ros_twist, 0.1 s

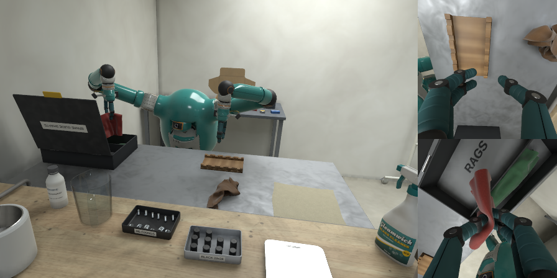R 398 -331 206, 1 -2 -100, -74 -67 1, 0, tips 0 -7 146, 12 9 147, -12 8 147. L 479 265 174, 1 -7 -100, 100 1 1, 37, tips 0 28 146, 12 -27 147, -12 -27 147. Base. Camera 1670 389 621, -92 -14 -36, -16 99 3

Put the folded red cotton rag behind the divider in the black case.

right_twist: {linear: {x: -0.035, y: -0.124, z: -0.010}, angular: {x: -0.03, y: -0.03, z: -0.53}}
right_gripper: {position: 0.000}
right_thumb: {thumb_x: 0.000, thumb_y: 0.000, thumb_z: 0.000}
right_index: {index_x: 0.000, index_y: 0.000, index_z: 0.000}
right_middle: {middle_x: 0.000, middle_y: 0.000, middle_z: 0.000}
left_twist: {linear: {x: 0.000, y: 0.000, z: 0.000}, angular: {x: 0.00, y: 0.00, z: 0.00}}
left_gripper: {position: 0.037}
left_thumb: {thumb_x: 0.000, thumb_y: 0.000, thumb_z: 0.000}
left_index: {index_x: 0.000, index_y: 0.000, index_z: 0.000}
left_middle: {middle_x: 0.000, middle_y: 0.000, middle_z: 0.000}
cmd_vel: {linear: {x: 0.000, y: 0.000}, angular: {z: 0.00}}
